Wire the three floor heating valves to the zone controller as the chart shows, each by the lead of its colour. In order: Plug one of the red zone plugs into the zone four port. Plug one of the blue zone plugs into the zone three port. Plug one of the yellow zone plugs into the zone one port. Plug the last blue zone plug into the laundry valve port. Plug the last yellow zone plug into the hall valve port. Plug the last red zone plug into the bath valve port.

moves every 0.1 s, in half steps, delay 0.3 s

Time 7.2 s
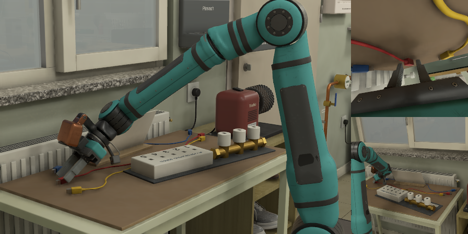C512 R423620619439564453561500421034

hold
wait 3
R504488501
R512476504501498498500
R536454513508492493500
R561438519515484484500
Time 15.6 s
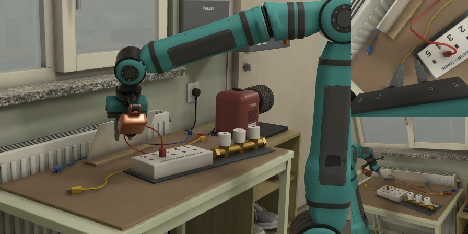C512 R459596636490595531598504520027

R367534527464554519500
R370540527467544520500
R373544527472536518500
R390550522481524515500
R414548518490516509500
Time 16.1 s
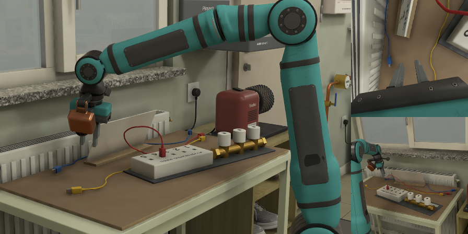C512 R433603641488599512597514478027

R445540512
R470526506
hold
hold
hold
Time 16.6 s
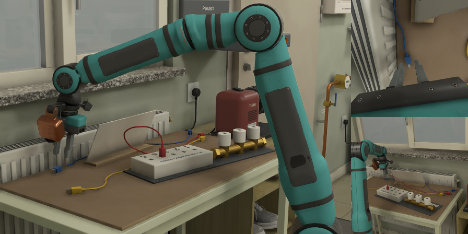C512 R416612645484599506592517466027

hold
R500508500
R497518499
R495530498
R493536498
R495538498
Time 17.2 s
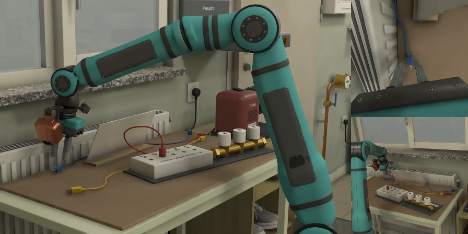C512 R416614645484598506592517466027

R496534500
R497524499
R500516500
hold
hold
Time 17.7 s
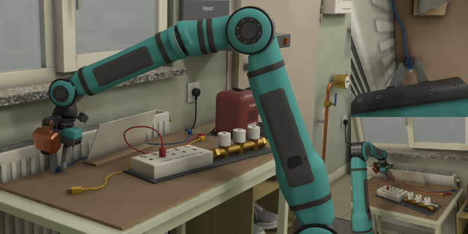C512 R414621644484598506592517466027

hold
R501496502500498500473
hold
hold
hold
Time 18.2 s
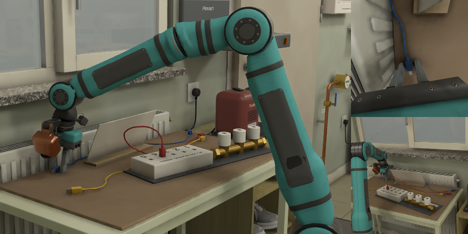C512 R414622644484598506592517466015

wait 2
R506486498
R510474492
R526458465499488496500
R544452433497474492500
R559460403497452486500
R569476385497438482500
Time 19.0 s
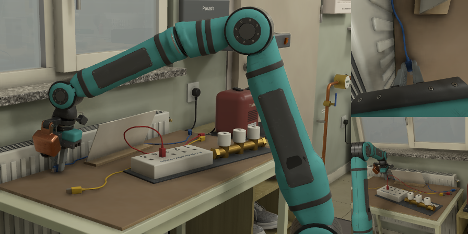C512 R414620644484598506593517467014

R570492382497430478500
R570502386499432478500
R557522409499446482500
R543540436501464486500
R524544465499480492500
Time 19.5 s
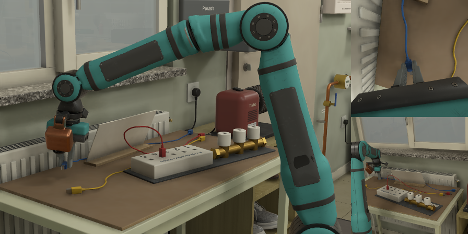C512 R425615625492600501600508499014

R511536484
hold
hold
hold
hold
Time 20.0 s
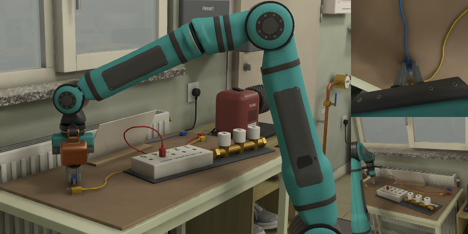C512 R432622615500600500598500520014

R502498500500500500510
R502498500500500500504
hold
R502496500492500500500
R502494500480500498500
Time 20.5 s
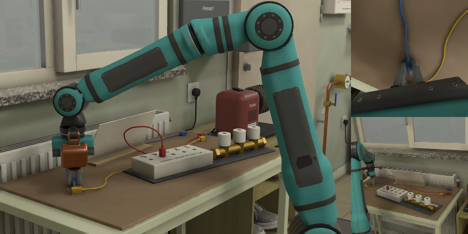C512 R432622614500600500598500521021

R502494500459500491500
R502492498439500487500
R502492498424500484500
R502492498416500482500
R502490498415500484500
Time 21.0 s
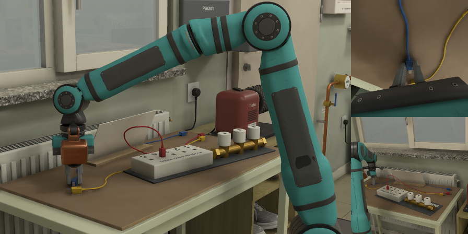C512 R432622614503599484598500521018

R502492498419500485500
R502492498437500489500
R502494498455500490482
R502494498475500495500
hold
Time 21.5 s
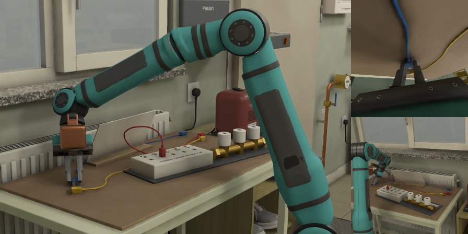C512 R432621614513576436598500520018

R502498500
hold
hold
hold
R502492500506500501500
